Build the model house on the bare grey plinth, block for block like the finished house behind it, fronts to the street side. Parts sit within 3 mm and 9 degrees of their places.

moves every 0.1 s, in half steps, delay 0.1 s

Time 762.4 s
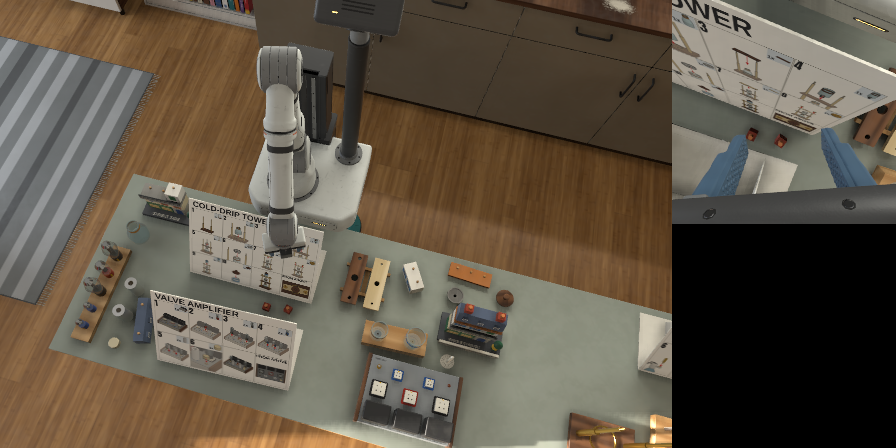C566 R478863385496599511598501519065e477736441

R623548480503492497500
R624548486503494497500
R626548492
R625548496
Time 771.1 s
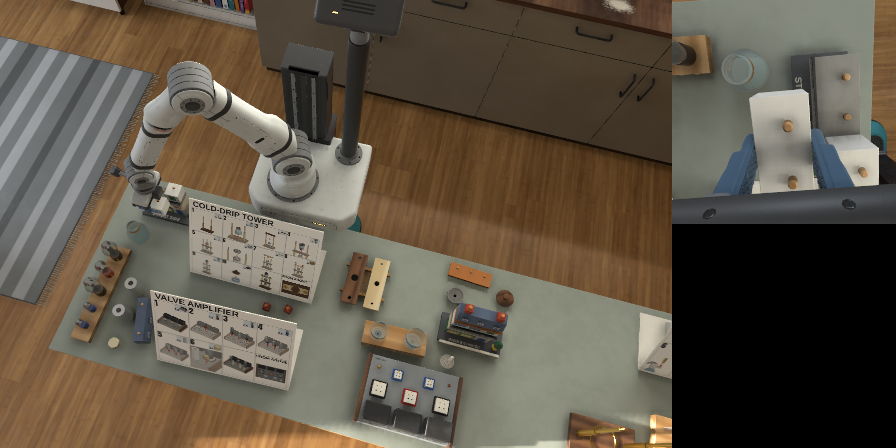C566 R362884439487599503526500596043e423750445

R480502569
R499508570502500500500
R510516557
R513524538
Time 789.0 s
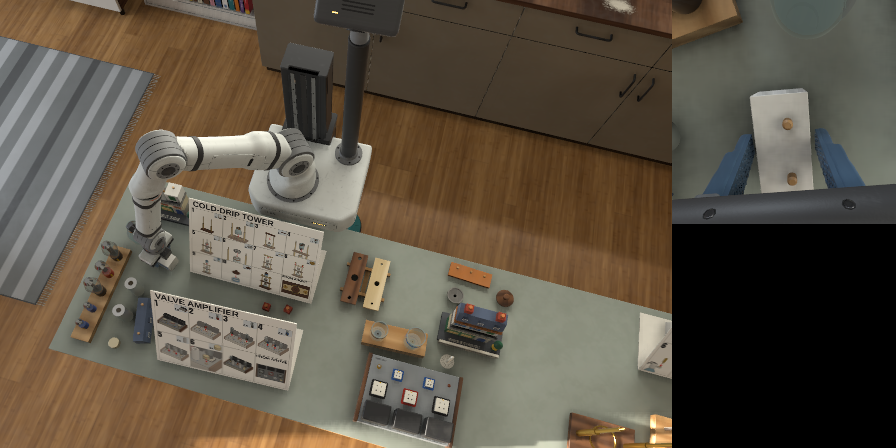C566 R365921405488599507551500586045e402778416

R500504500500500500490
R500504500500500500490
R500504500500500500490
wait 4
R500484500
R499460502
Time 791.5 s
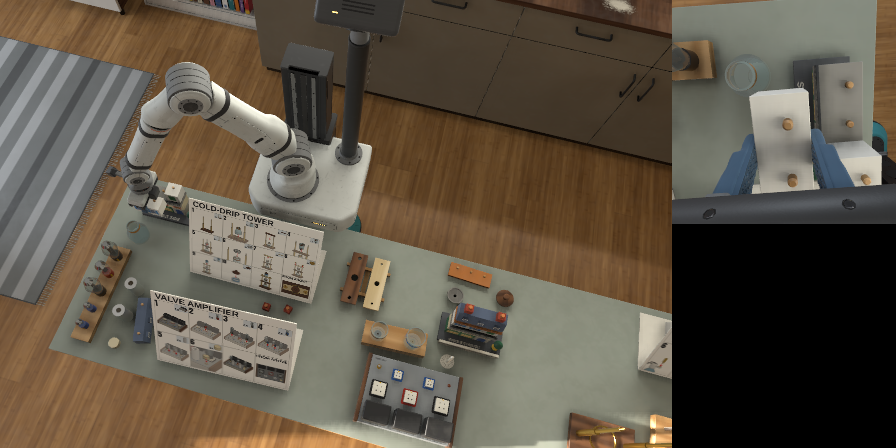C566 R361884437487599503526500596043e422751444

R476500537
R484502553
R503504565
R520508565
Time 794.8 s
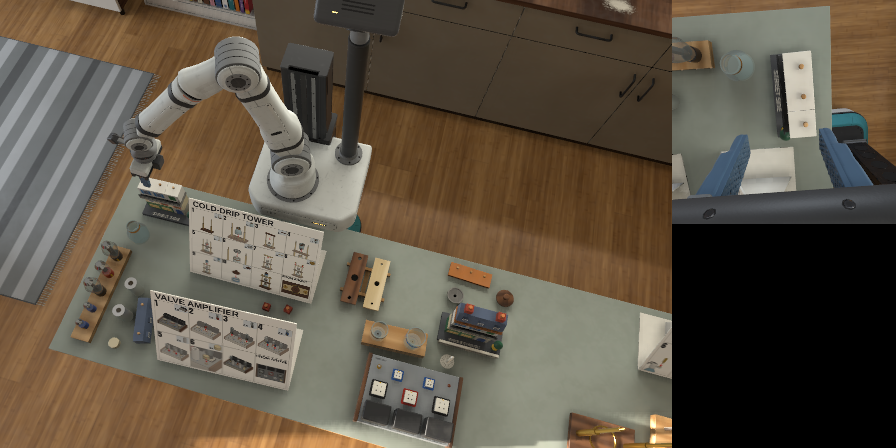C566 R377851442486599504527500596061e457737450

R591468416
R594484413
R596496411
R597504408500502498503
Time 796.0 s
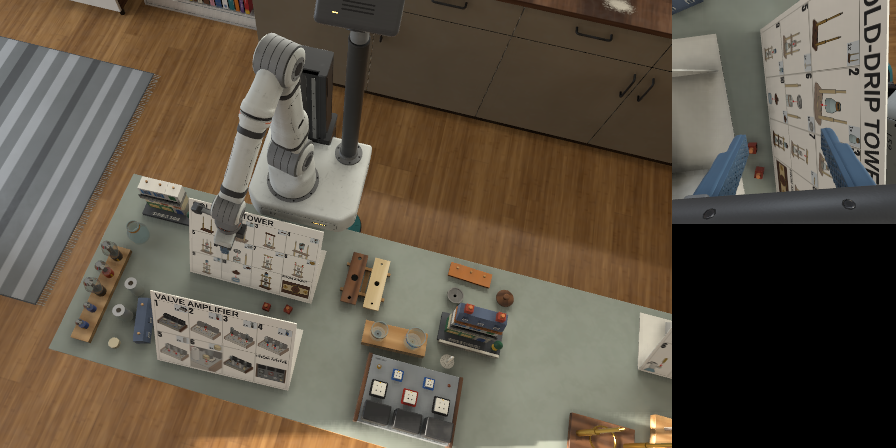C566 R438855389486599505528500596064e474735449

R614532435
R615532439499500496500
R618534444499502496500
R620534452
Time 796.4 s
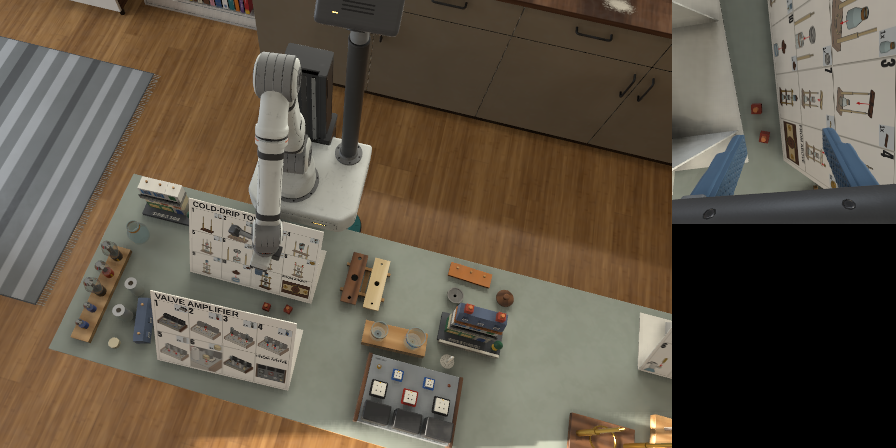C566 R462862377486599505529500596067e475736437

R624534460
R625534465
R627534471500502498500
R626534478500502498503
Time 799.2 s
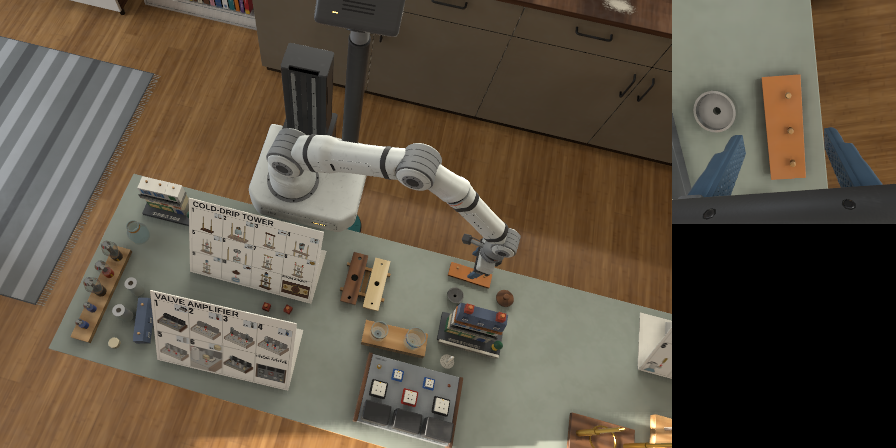C566 R620905390487599505533500594070e559793417

R501516498500502500496
R501534498
R501558498
R502570500
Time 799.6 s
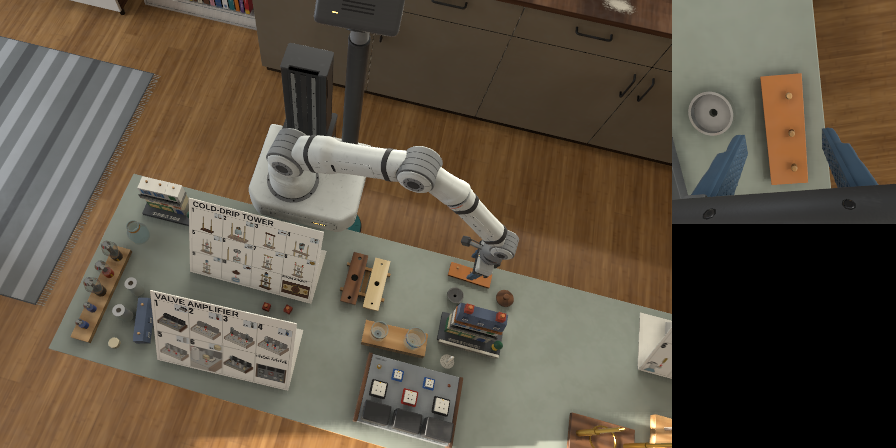C566 R621912389487599505534500594066e561797416

R502568500
R502556500500500500497
R500540500
R500524500500502498460
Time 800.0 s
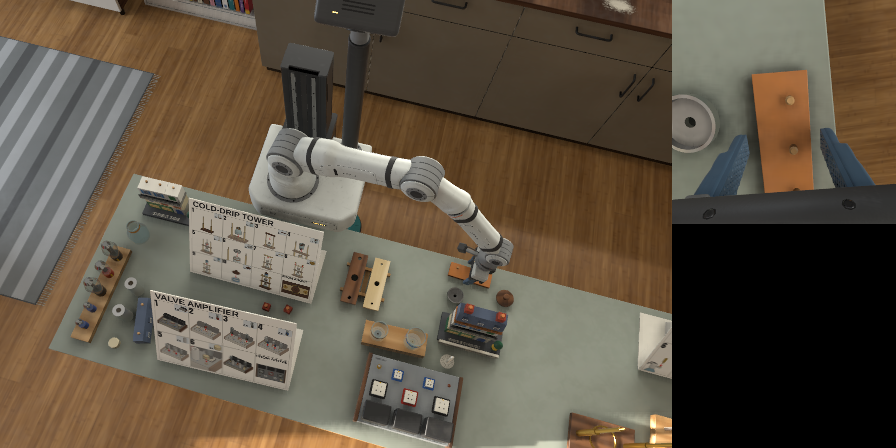C566 R621924389487599505534500594059e564806415

R500512500500500498460
R500506500500500500460
R500502500500500500490
R500504500500500500490
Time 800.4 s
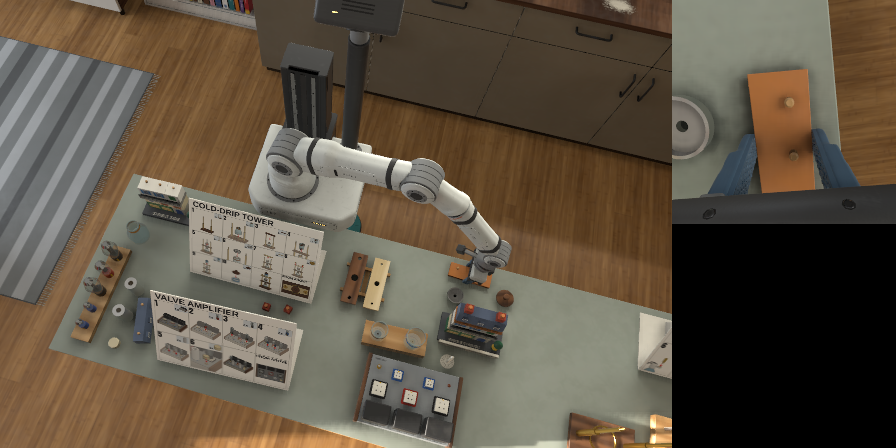C566 R621925389487599505534500594049e564807414

R500504500500500500490
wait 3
R498482500
R498456499
R493418498
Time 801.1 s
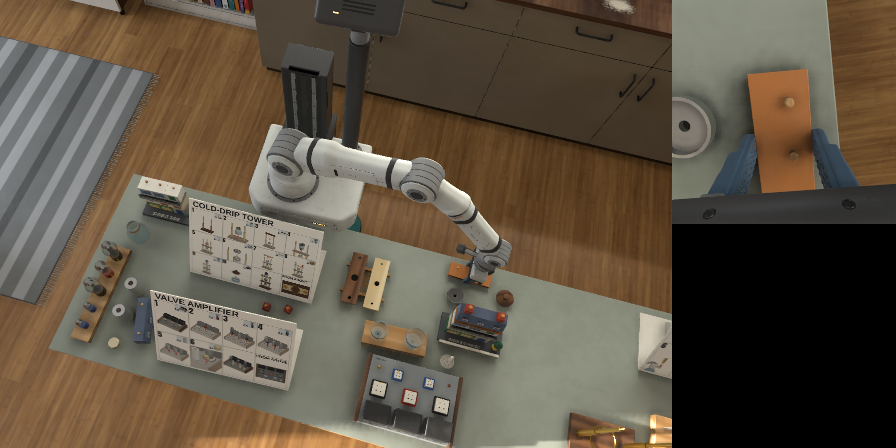C566 R621921389487599505534500594049e563804415

R485392497
R472380496
R460380495
R443386493500498502500
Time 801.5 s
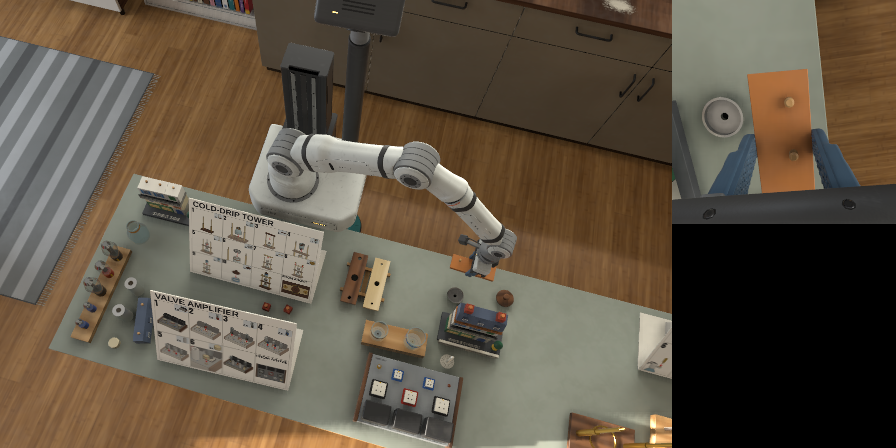C566 R615897388488599505534500594049e555785417

R428394491
R413406488
R402416487
R391430485
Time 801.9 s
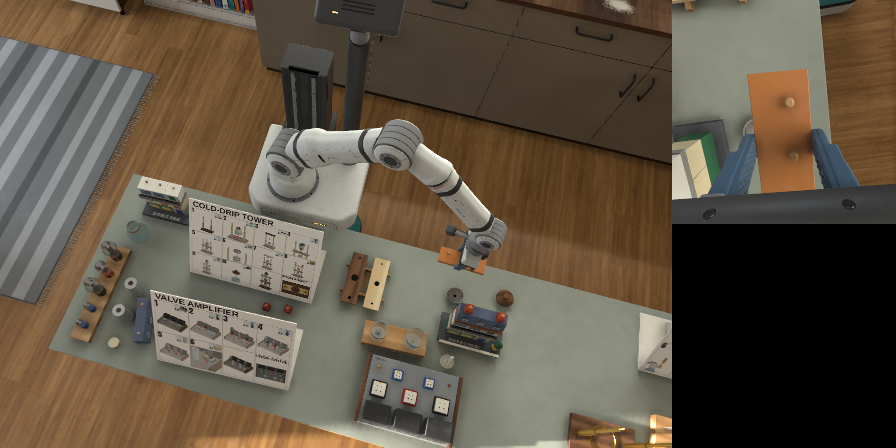C566 R595875386488599505533500594049e539765419

R385440485500498502500
R381452484
R377460485
R375468485
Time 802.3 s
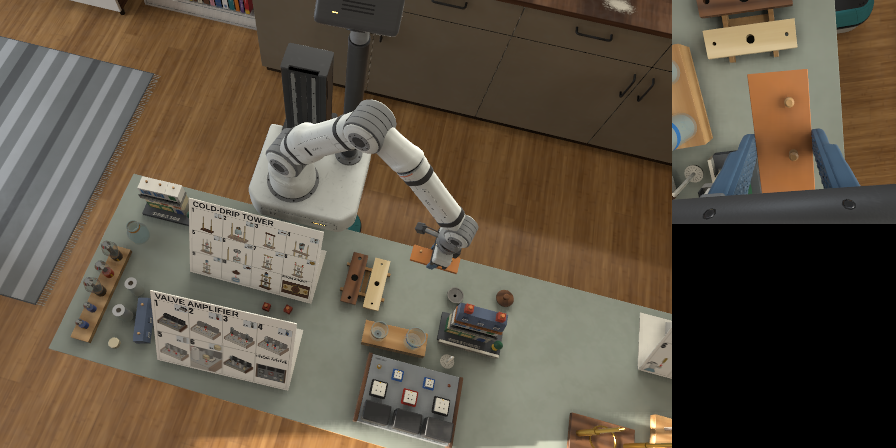C566 R573866383487599505532500595049e521751422

R373474484
R371478484500498502500
R371482486
R372484488
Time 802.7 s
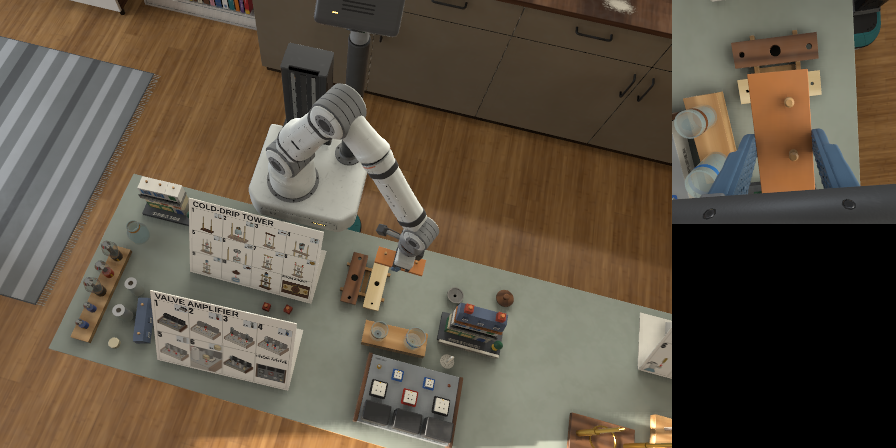C566 R545862379487599505532499595049e504743426

R371484492
R369484495499498502500
R370484499
R371484505
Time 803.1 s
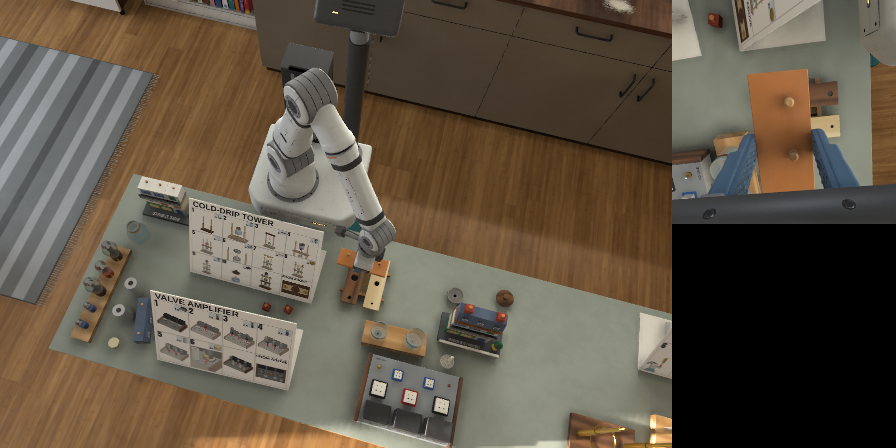C566 R518858378487599504531500595049e489738433

R370484507500498502500
R369486511
R370486515
R371484521
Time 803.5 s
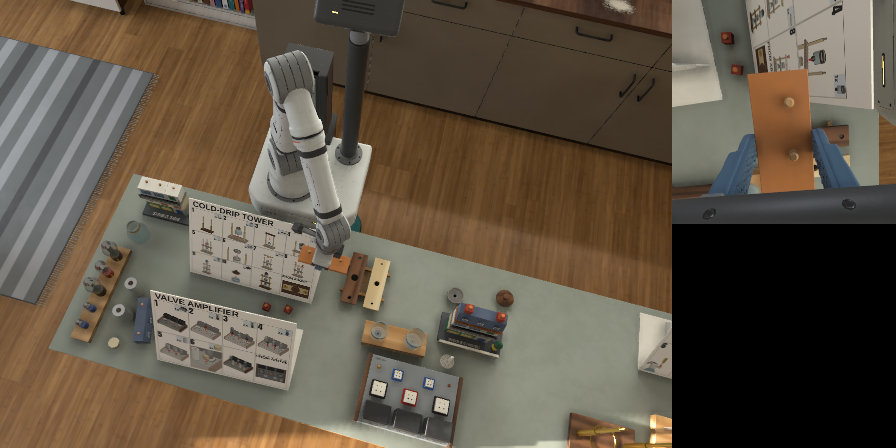C566 R491855380488599504530500595049e479735444

R372484525500498502500
R373484529
R372484533
R374484539
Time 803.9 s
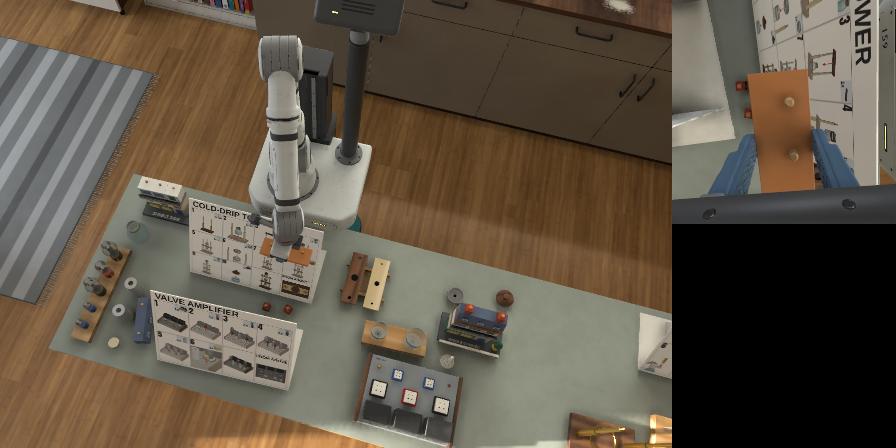C566 R464852386488599504529500596049e476735455

R377484542500498502500
R377484546
R378484548501498504500
R379484552
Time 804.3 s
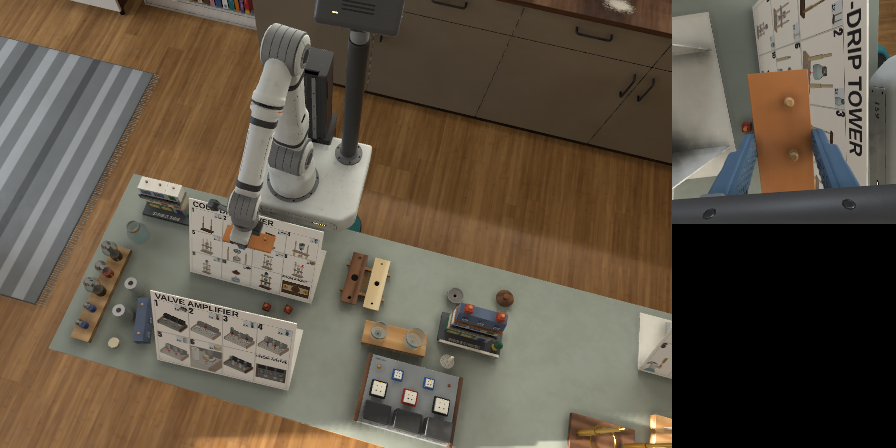C566 R435849397488599504528500596049e479735459

R380486556
R381486560
R381488562500498502500
R381492562
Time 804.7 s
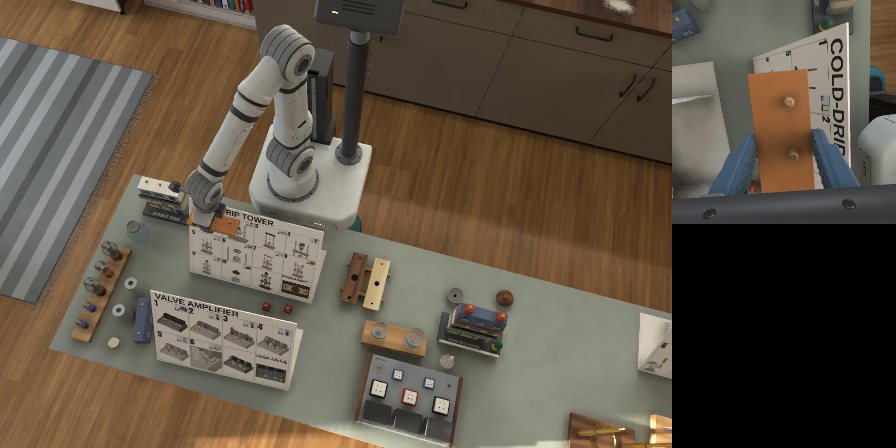C566 R411846410488599503527501596049e478735455

R382498564
R382506564
R384512563
R385524561
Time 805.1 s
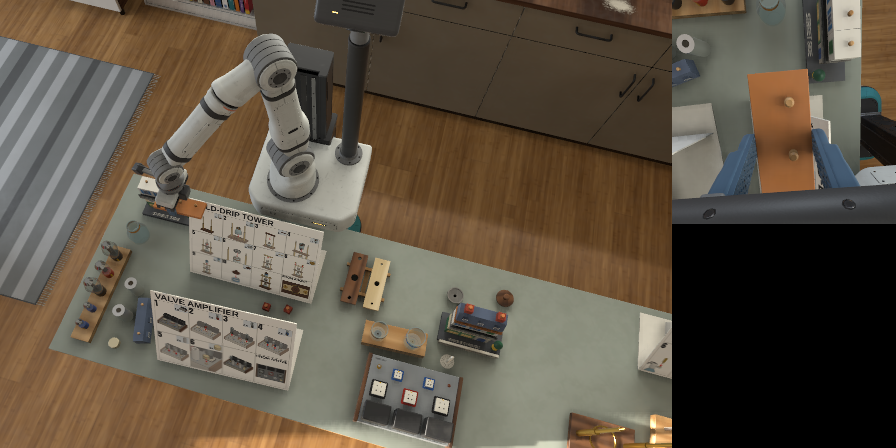C566 R389847421488599503527501596049e466735449

R387536560502498501500
R394554557
R407574549
R429592538
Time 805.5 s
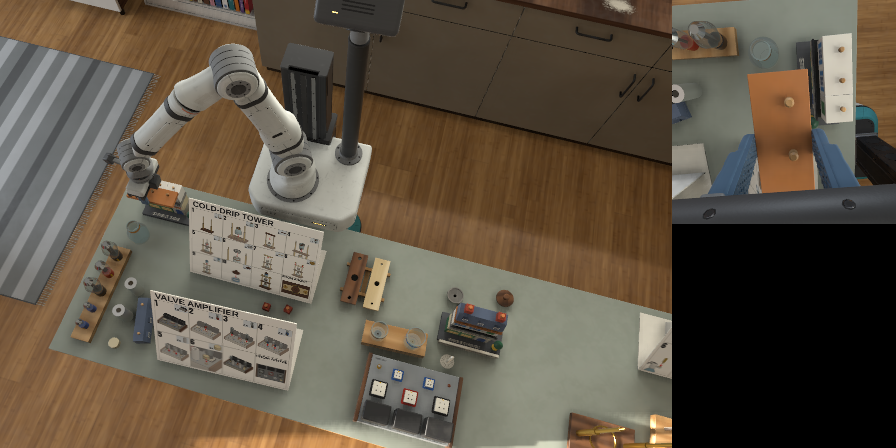C566 R366860433488599504526500596049e444740446

R451600526
R473586515
R487562507
R497532503
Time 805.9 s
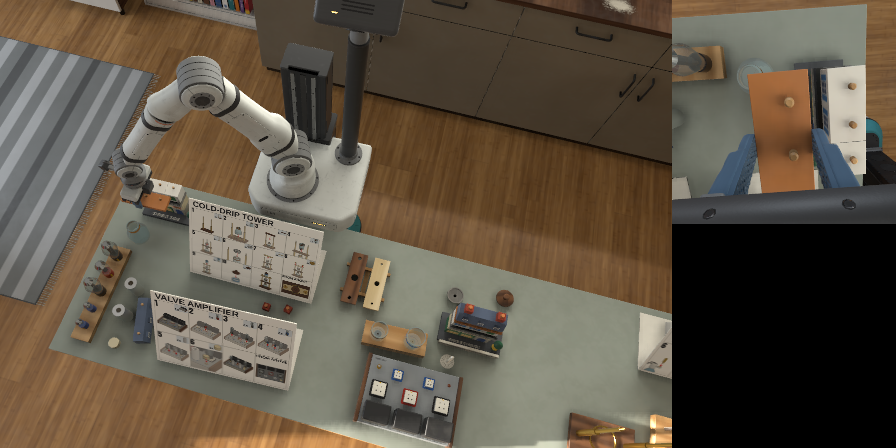C566 R361875436487599504526500596049e428747445

hold
hold
hold
R503502514
R508502533
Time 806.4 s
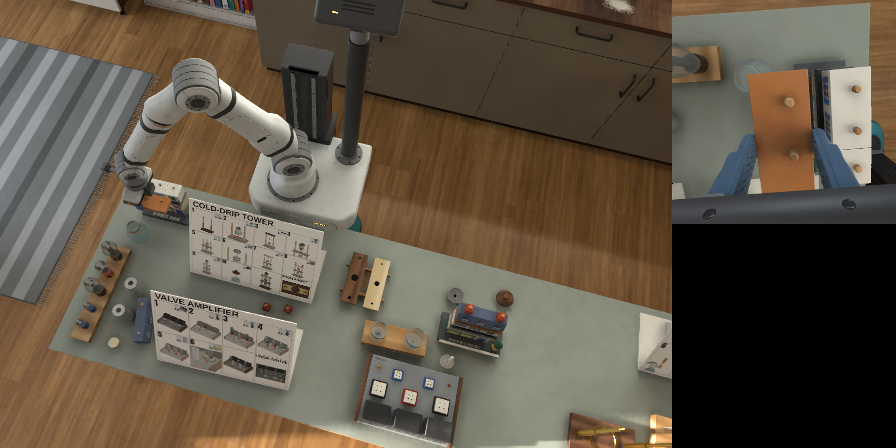C566 R361877436487599504526500596049e427748445

R516504556
R519508569500498500500
R518516566
R514522550
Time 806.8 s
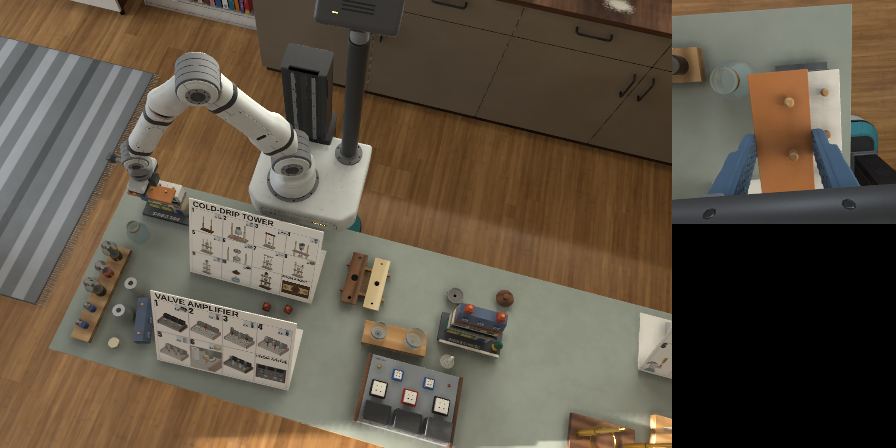C566 R364878448487599503525500597049e428747451

R507524529
R503522512
R502518501
R502514500
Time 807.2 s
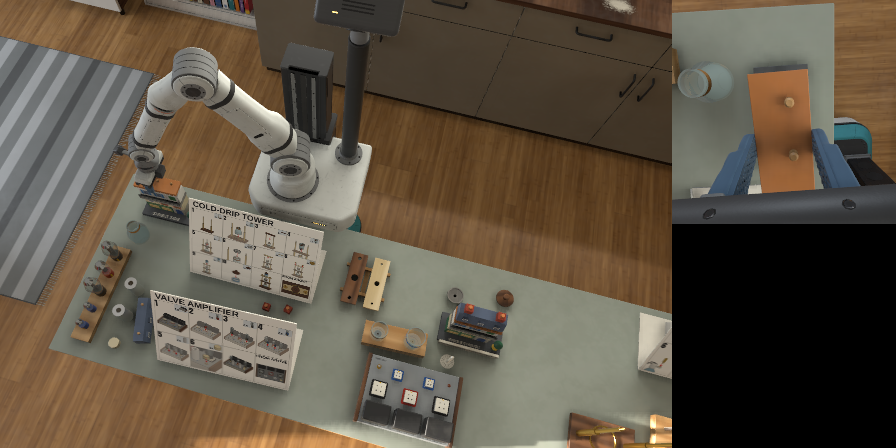C566 R365883454487599504526500597049e425749453

R500510500
R498508500
R498508499
R500506500
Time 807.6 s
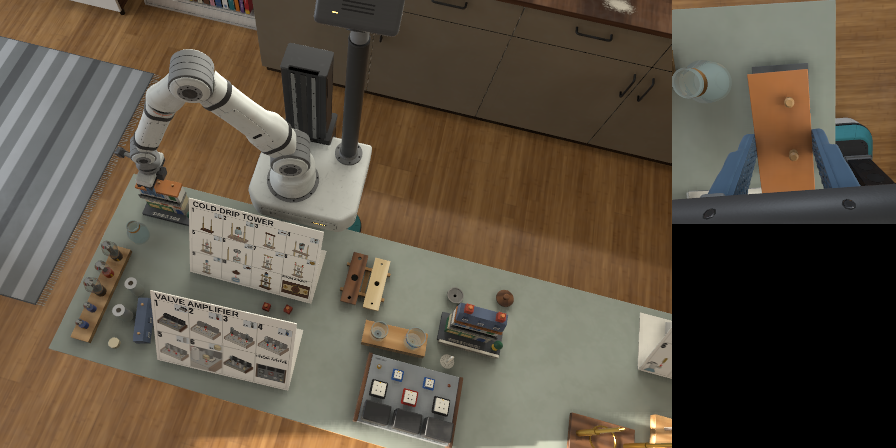C566 R365885454487599504525500597049e423750452

R500504500
hold
hold
R500502500500500500515
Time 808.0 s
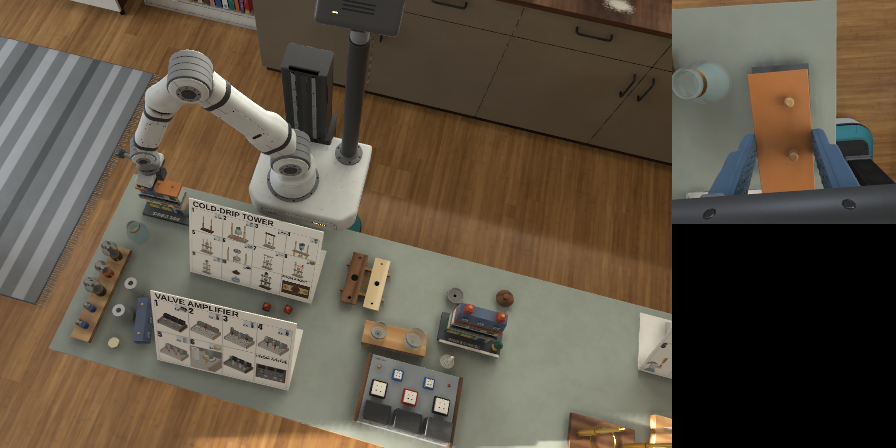C566 R365886454487599504526500597049e423750452

hold
hold
hold
hold
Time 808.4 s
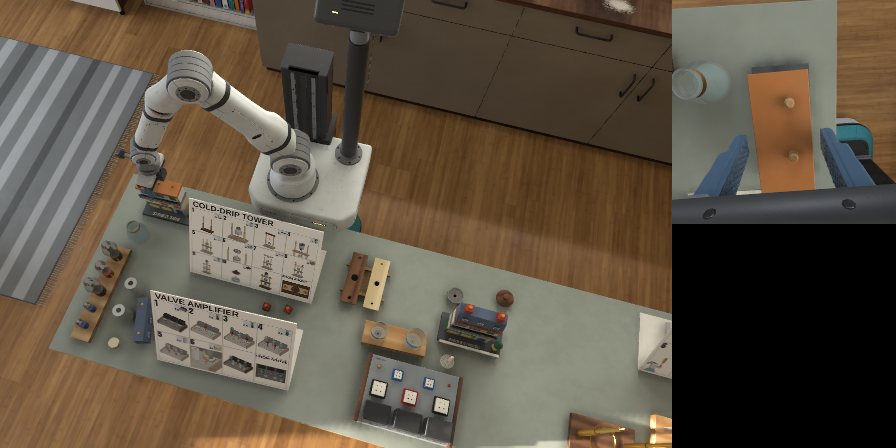C566 R365886454487599504526500597064e422750452

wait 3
R500480498500502500500
R500460492500506500500
R498450467500514498500
R495454435499524494500
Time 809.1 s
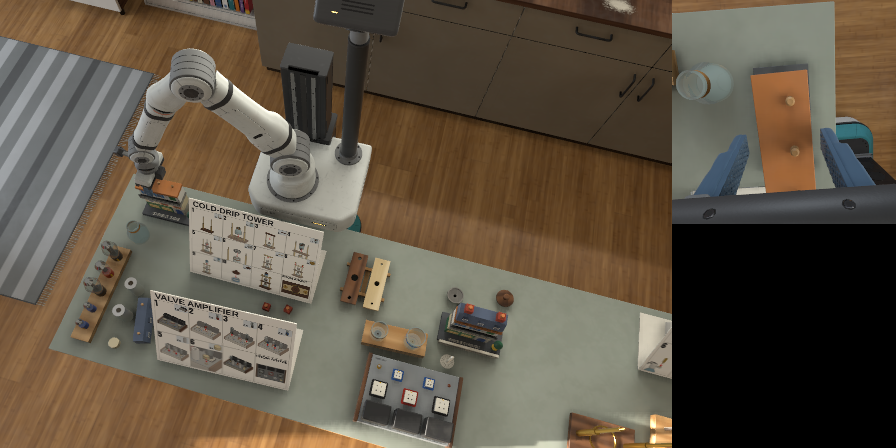C566 R365881452487599504529500596064e427747451

R489474406496536493500
R489498387496544493500
R491516379494550491500
R491526379492556492503
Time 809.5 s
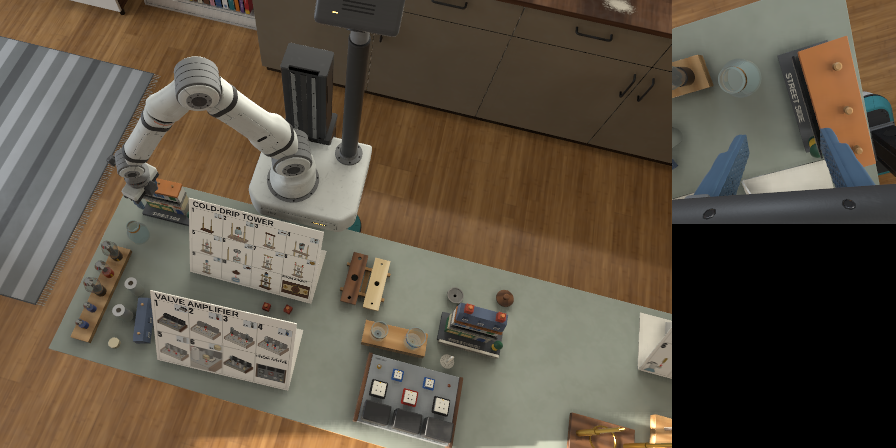C566 R363877432493600505554500584064e425749441

R490534381492558492500
R490538381490560494500
R488540382490560494500
R488542382488558495500
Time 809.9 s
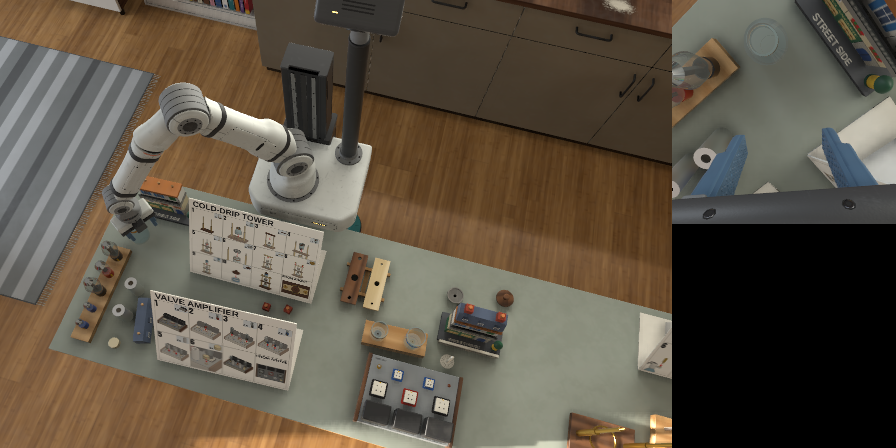C566 R361885403500600500587500549067e418758428

R488544382489556497500
R488546384489552498500
R488548392489546498500
R489550404492538500500
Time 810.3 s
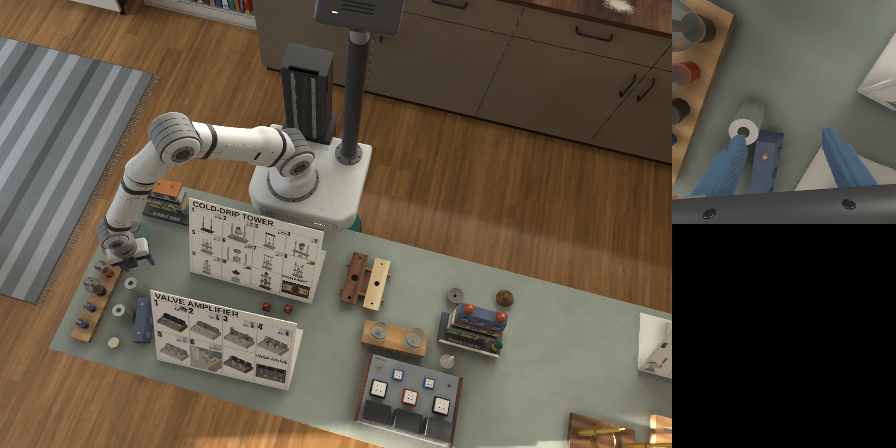C566 R359893381501600494599500517067e412768415

R491548430494526501500
R494538458494514501500
R496522484496506501500
R497506497498502500500
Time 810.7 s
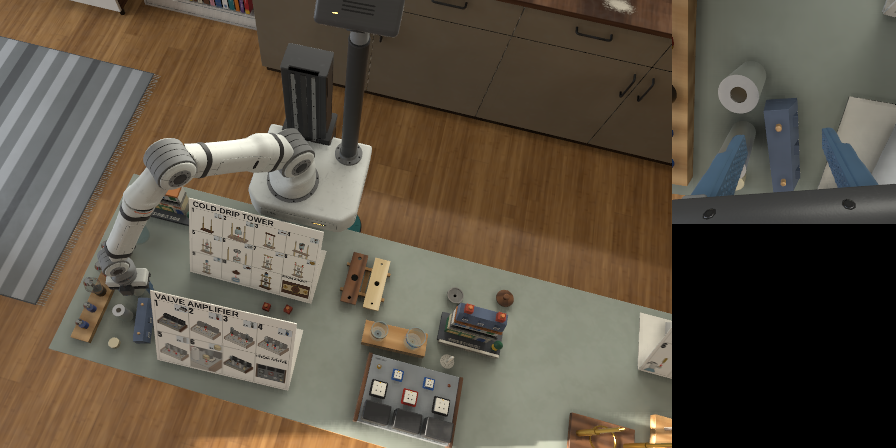C566 R358902368500599490600500500067e409775408

hold
hold
hold
hold
R500516492498500500495
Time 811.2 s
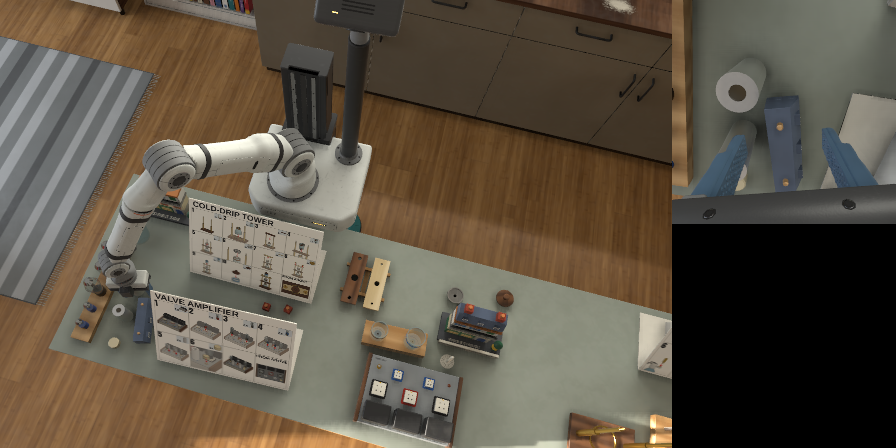C566 R357902368500599489600500500067e409775408

R498536484
R498562482496500499500
R499580486494502499497
R499578494
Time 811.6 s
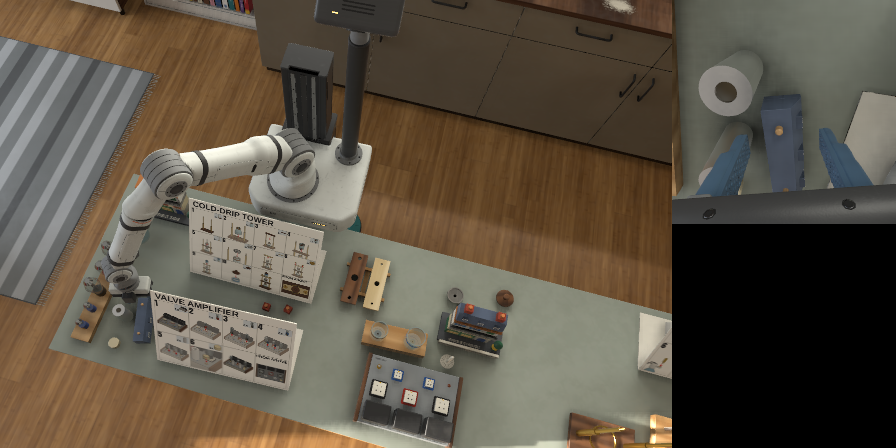C566 R357914364500599487600500499059e405784405

R500564498
R502544500
R502528500500500500460
R500514500500500502460
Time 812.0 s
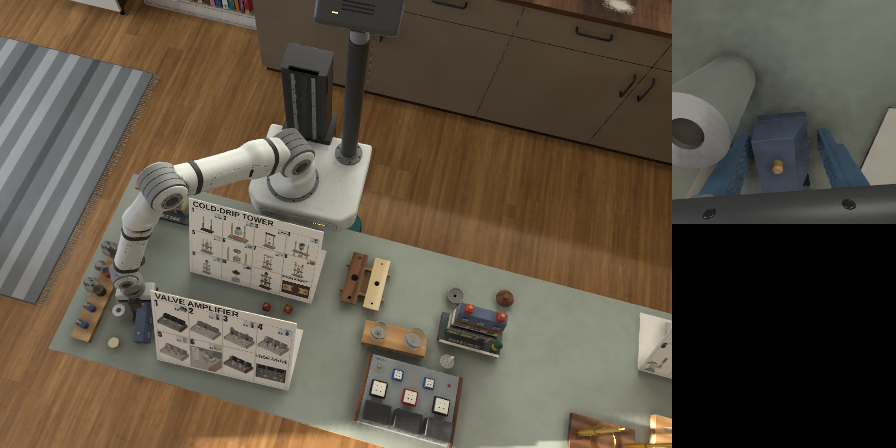C566 R357925364500599486600500499050e401791402

R500506502500500500460
R500502502500500500490
R500502502500500500490
R500502500500500500490
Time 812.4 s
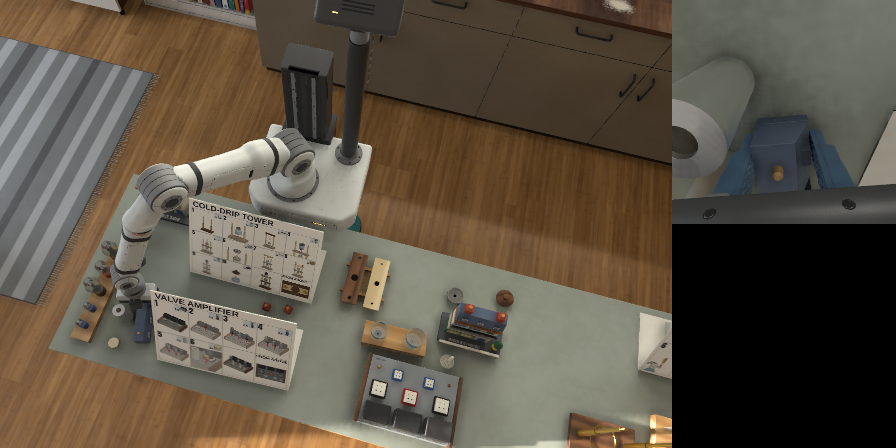C566 R357925364500599486600500499044e401792402

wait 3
R500482500
R500456500
R500418502
R503392505
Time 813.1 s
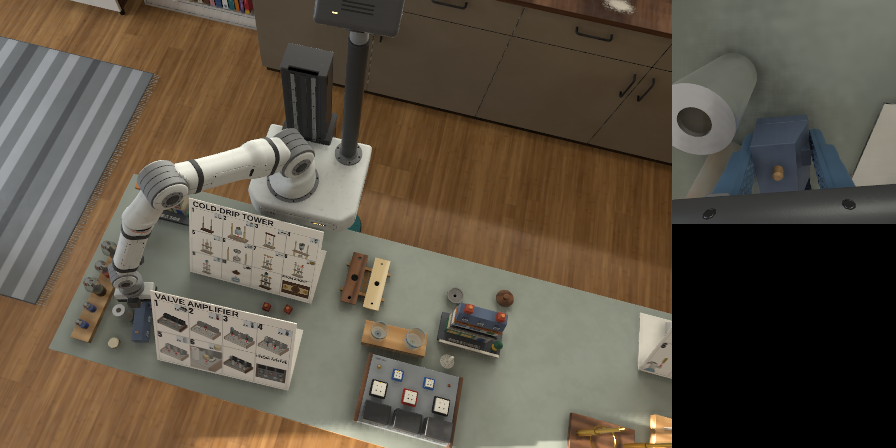C566 R357917364500599486600500499044e404785404

R512378514
R523380527500502500500
R538390546500514500500
R552406563500530500500
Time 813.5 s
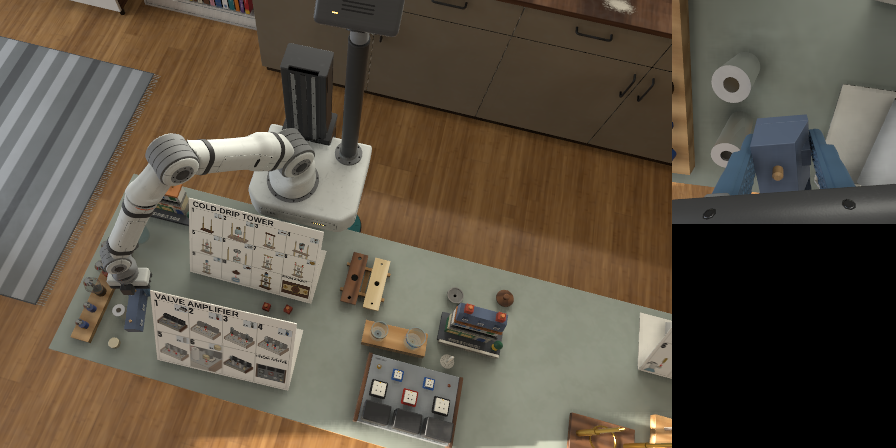C566 R363889372498599486600501492044e415766413

R563426579500552498500
R567444591500572498500
R557454599500586498500
R543456603500592500500
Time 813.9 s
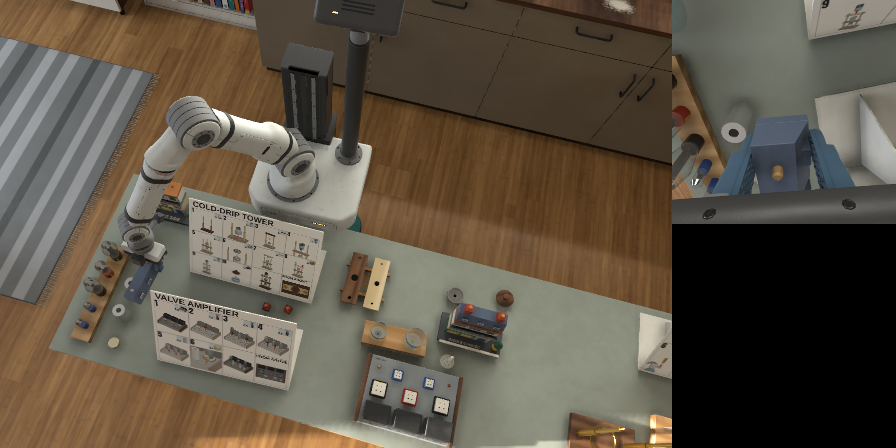C566 R376878392492599488581500441044e430750426

R526458605500596500500
R510460609500596500500
R491460613500594498500
R476462615500594500500
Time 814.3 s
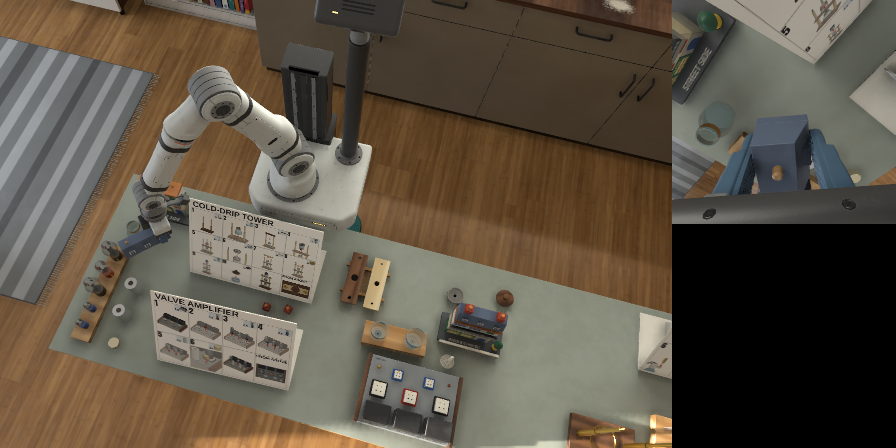C566 R377869415487599496524499403044e441742438

R468468615502586500500
R467478609502572500500
R473500583502552500500
R482516552500532502500
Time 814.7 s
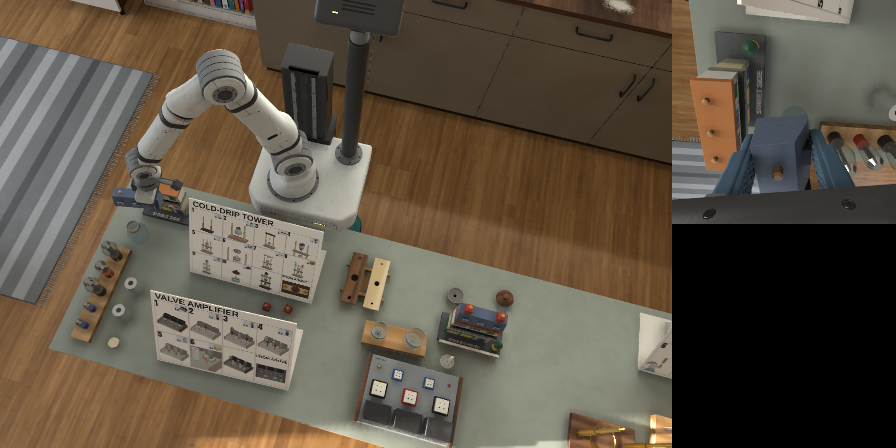C566 R371866433487599502480500402044e441741446

R491516523500514502500
hold
R499498502
hold
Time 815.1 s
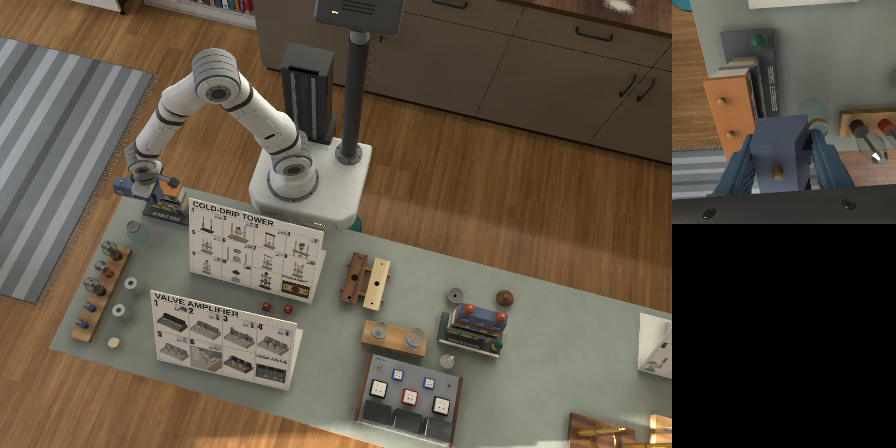C566 R370868436487599503474500403044e439742446

hold
hold
R510500514
R520502530
R533508550
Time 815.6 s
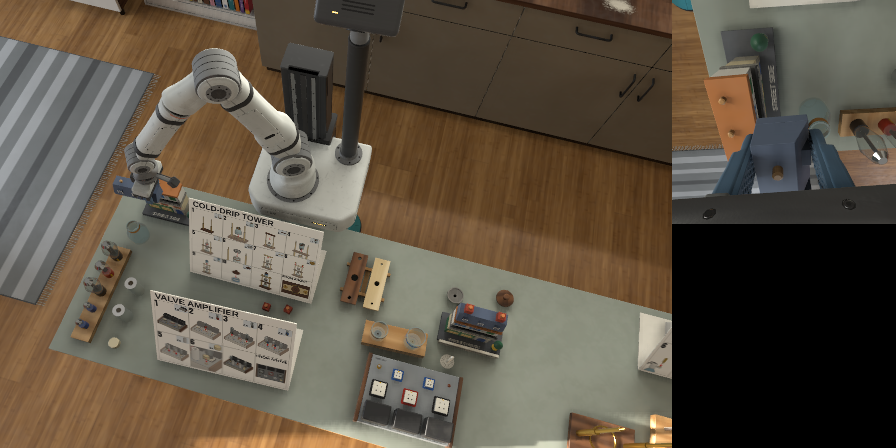C566 R372868439486599503475499403044e441741448

R540520562
R534536554502500501500
R523546536
R512542516
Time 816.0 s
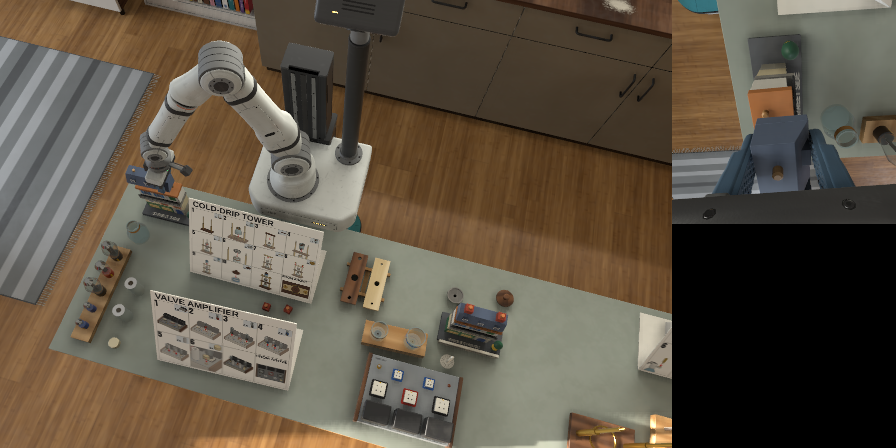C566 R378874450486599504475500403044e440742451

R505532505500500500500
R502522501
R500516500
R500514500
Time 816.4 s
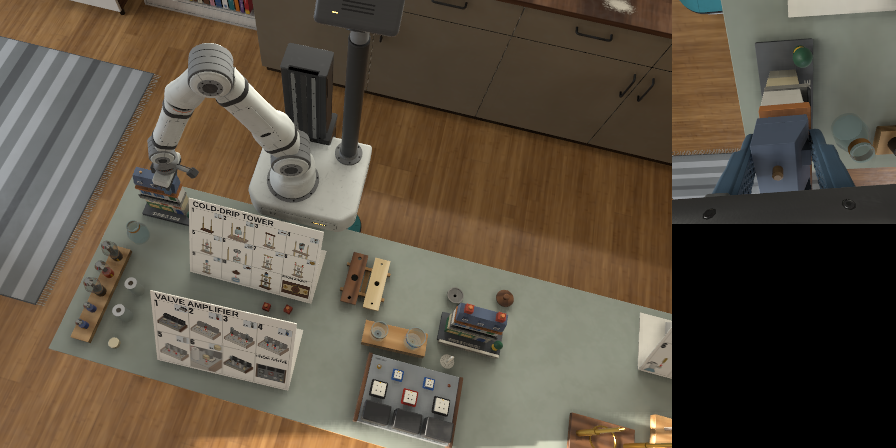C566 R379881451486599504475500403044e435744451

R500512500
R500506500
hold
hold
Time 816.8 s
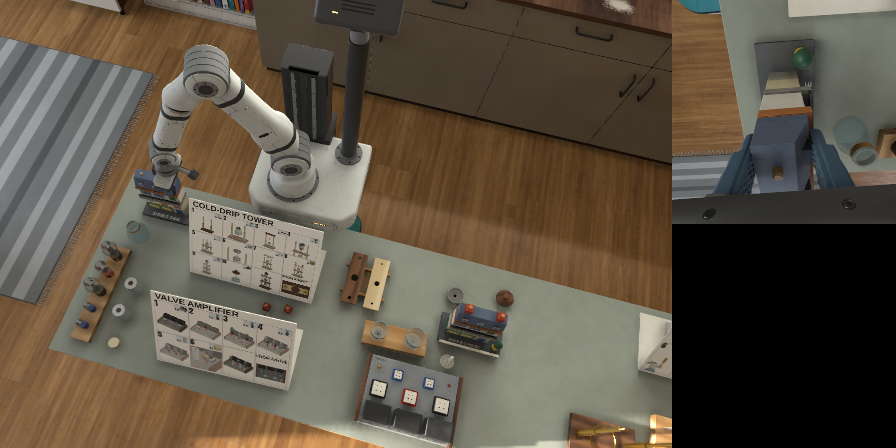C566 R379883451486599504475500403044e433744451

R500502500500500500514
hold
hold
hold
hold
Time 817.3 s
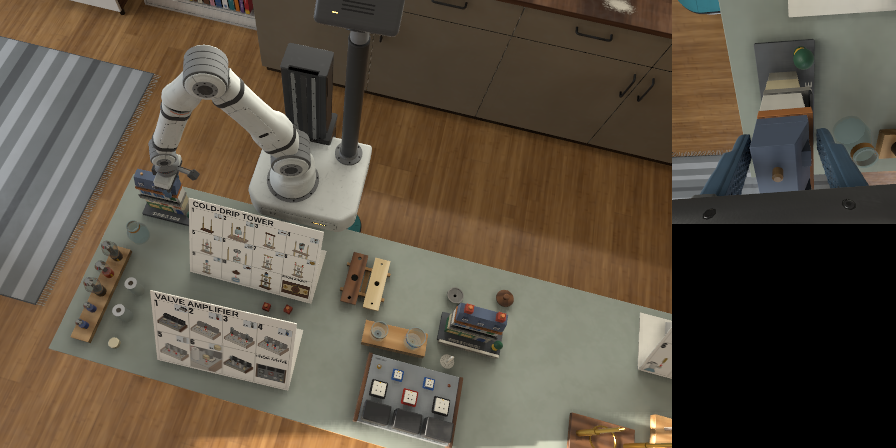C566 R379883451486599504475500403058e433745451

hold
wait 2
R500478500
R500456498
R502428489500498500500
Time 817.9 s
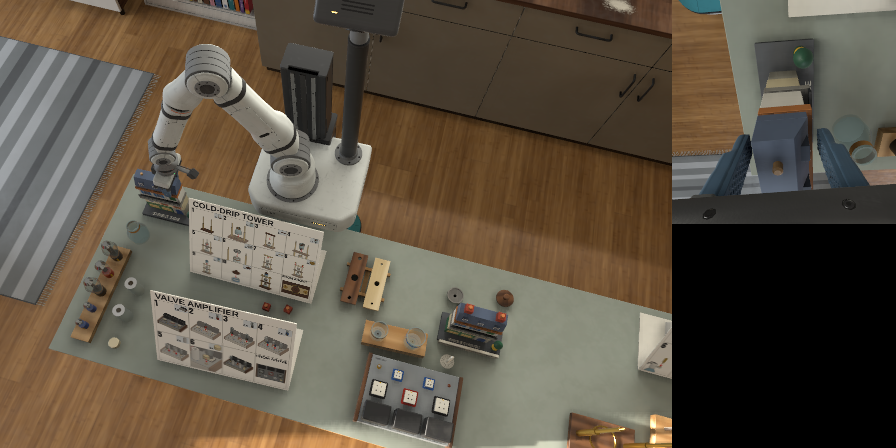C566 R379879451486599504475500403058e437743451

R505416476500494498500
R512432441500488498500
R520460407499482496497
R523490383499478496500
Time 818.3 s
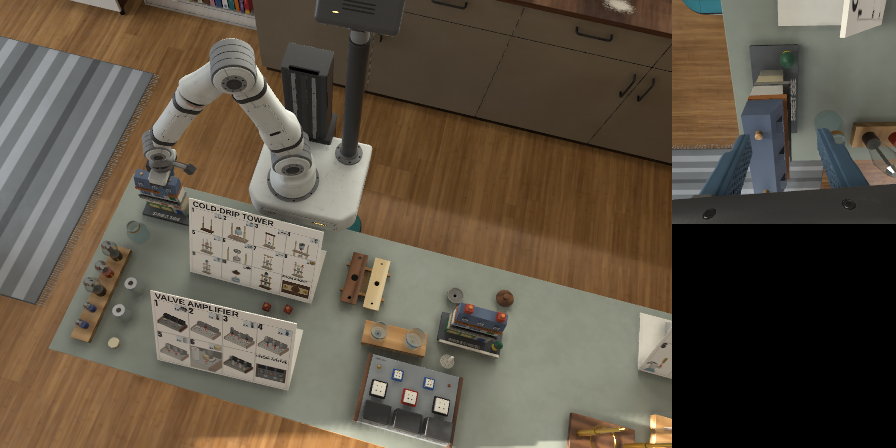C566 R382865439487599503483500402058e451738449

R524508377499476494500
R526522376499472494500
R528530378499470494500
R532534379499470494500
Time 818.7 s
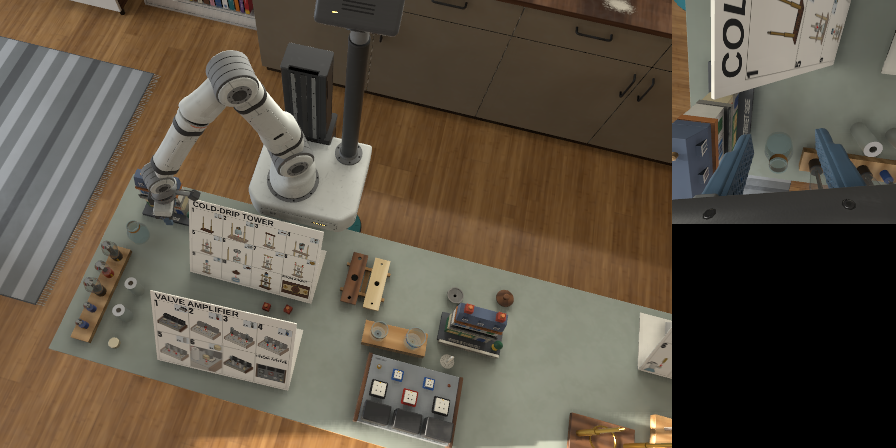C566 R387868413490600501502501400055e448740439

R540534383499468494496
R551536389499466494500
R563538394499466494500
R575540403500466492500
